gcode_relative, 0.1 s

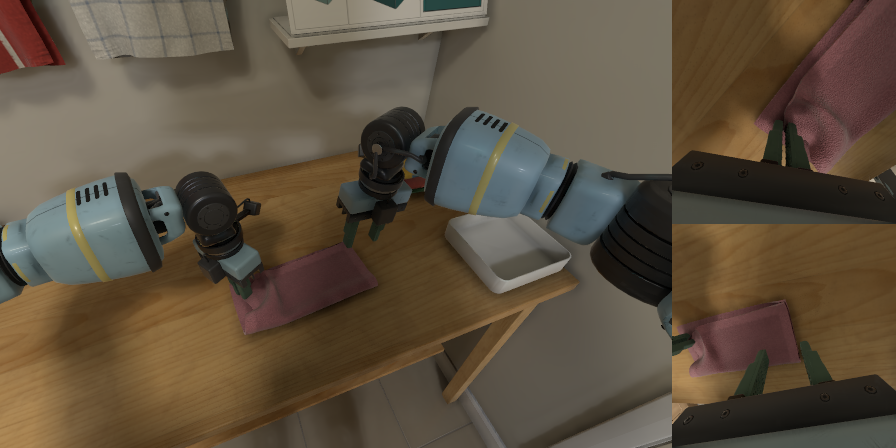R 592 -48 89, 1 16 -99, 43 -89 -14, 45. L 523 173 20, -3 -5 -100, -59 -80 5, 6. Base. Head 0 45. Camera 192 0 522, 71 0 -71, 0 -100 0

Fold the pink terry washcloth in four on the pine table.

T2 G91 G1 X0.6 Y0.5 Z-0.1 A0.0 B0.0 C0.0 S5.2
